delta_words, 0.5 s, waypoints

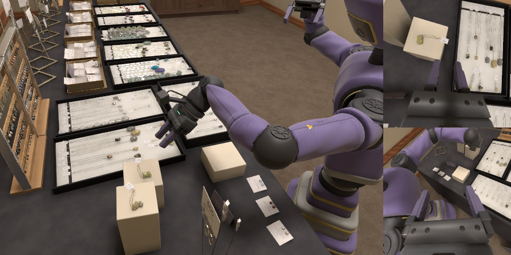R 316 238 769, -43 44 -79, -86 8 51, 68. L -55 466 510, -65 71 -27, -38 0 92, 26. Camera 614, 3 64 77, 100 -4 0

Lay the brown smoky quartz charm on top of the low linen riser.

R right 1 away 2 tipaway 0 L right 34 down 62 away 170 cw 1
